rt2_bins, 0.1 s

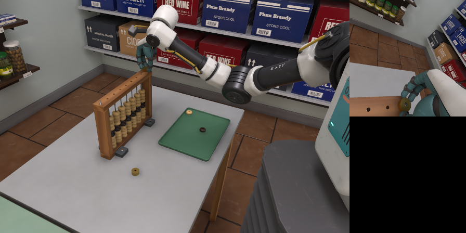R 508 -541 229, 0 1 -100, 60 -80 0, 22, tips 11 28 124, 25 65 125, 5 66 125, -10 43 56, -22 42 51. Base. Camera 340 381 650, 4 -82 -57, -100 -8 4

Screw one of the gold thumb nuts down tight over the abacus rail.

0 128 128 128 129 128 140 184 128 128 128 128 128 128 128 128 128 128 128 128 128 128 128 128 128 128
